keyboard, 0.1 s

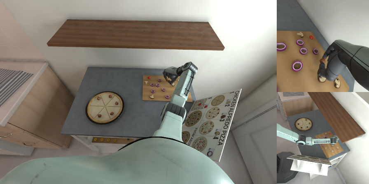R 237 743 662, -2 100 3, -47 -4 88, 7, tips 23 37 129, 24 72 131, 8 52 85, -13 49 76. Base. Head 26 54. Camera 772, 0 81 59, 100 0 0

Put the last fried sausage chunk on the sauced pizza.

> r4 x1
